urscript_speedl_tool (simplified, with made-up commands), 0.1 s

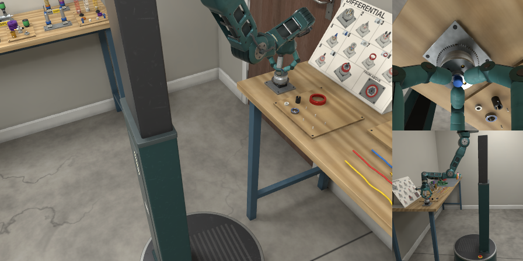R 277 773 1296, -1 100 0, 63 0 -77, 18, tips 0 -17 136, 16 9 136, -15 9 136. Base. Camera 830, -4 63 78, 100 6 0

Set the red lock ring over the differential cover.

speedl(in_tool([-0.001, 0.000, -0.044, 0.00, 0.00, 0.00]), a=5)
rq_move(198)
set_thumb([0.000, -0.015, 0.001])
set_index([0.010, 0.003, 0.000])
set_middle([-0.009, 0.003, 0.000])
set_base([0.000, 0.000, 0.00])
